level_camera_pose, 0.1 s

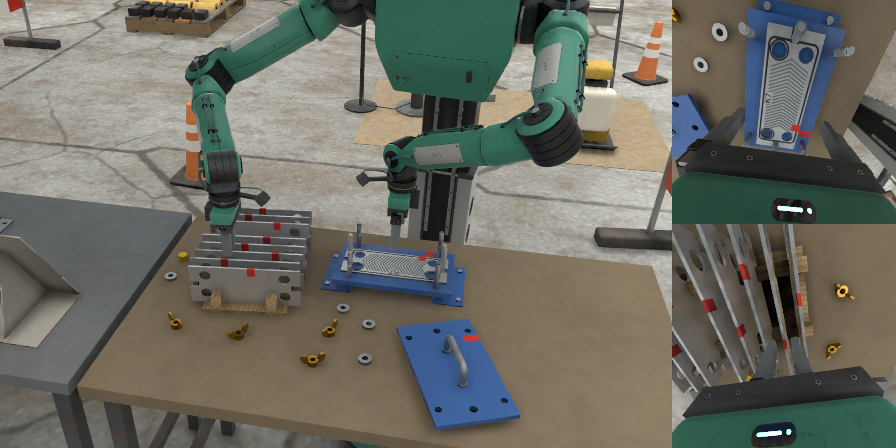R -237 881 1302, 0 100 -1, -7 -1 -100, 22. L 161 885 1383, 0 100 0, 19 0 98, 110. Base. Camera 1879, 1 53 85, 100 -1 0
R441720575500600499493499400022 L540721596500600500519500598110 B500500500

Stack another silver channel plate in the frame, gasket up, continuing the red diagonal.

R441722575
